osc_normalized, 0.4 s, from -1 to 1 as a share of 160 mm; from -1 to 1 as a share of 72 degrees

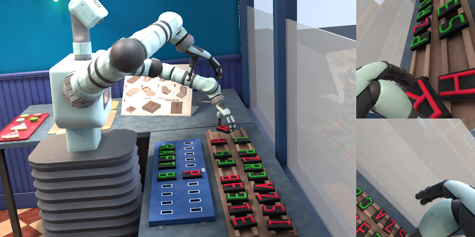R 440 -175 427, 0 0 -100, 100 0 0, 81, tips 13 -10 103, 18 89 104, 3 90 105. L 555 314 73, 0 1 -100, -60 80 0, 68, tips 13 1 106, 17 -79 106, 3 -79 105. Base. Camera 350 -1604 743, 0 95 -30, 100 -2 -8

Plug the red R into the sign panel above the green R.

[0.002, 0.000, -0.001, 0.000, 0.000, 0.000, -1.00, 0.000, 0.000, 0.000, 0.000, 0.000, 0.000, 0.000, 0.000, 0.000, -0.335, -0.141, -0.001, 0.005, 0.004, -0.536, -0.32, 0.000, 0.000, 0.000, 0.000, 0.000, 0.000, 0.000, 0.000, 0.000, 0.000, 0.000, 0.000]
